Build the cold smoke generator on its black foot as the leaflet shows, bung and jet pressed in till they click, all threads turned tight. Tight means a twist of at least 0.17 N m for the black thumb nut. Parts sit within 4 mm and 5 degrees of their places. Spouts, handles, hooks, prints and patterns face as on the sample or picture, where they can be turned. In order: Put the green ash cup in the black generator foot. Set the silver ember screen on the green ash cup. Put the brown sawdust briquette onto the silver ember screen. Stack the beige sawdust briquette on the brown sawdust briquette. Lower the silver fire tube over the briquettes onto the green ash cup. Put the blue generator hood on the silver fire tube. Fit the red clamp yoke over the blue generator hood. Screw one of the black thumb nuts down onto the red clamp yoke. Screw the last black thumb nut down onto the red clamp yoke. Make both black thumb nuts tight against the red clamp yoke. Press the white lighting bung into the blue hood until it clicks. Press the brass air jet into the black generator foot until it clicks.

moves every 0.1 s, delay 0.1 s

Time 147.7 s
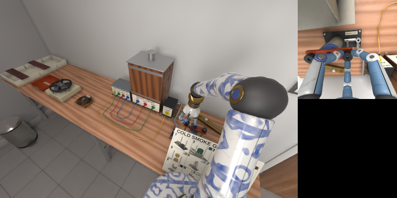C544 R559657366500600499464501593022t500481646i517509647m484510646e557548300

R501500500499555499500
R501499500500555499500
R502499500500555500500
R502500500500555500500
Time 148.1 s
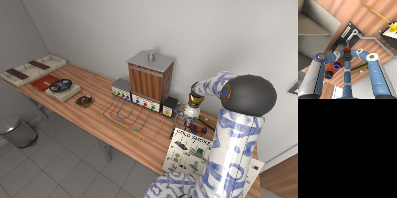C544 R558657366499600499553502585022t500481647i517509646m484510646e551547301

R501500500500555499500e492499500
R501499499500555499500t500509496i488496495m508495496
R501499499500555500500
R501500500499555500500
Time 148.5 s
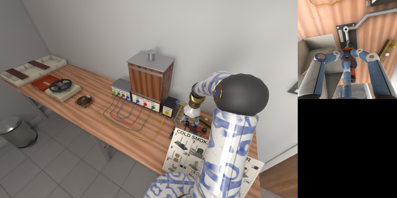C544 R558657366498600500596501529022t500480647i517508646m483509646e548547301

R501500500499555499500
R501499500500555499500
R501499500500555499500
R501500500500555500500m509494495
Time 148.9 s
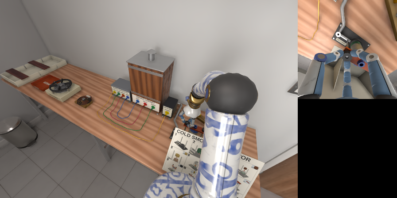C544 R559657366499600501586502450022t500480647i516508646m483510646e543547301

R501500500500555500500
R501499500499556499500
R500499500499556499500i489499495m509490494
R500499500500543499500t500504498i495501498m504494497
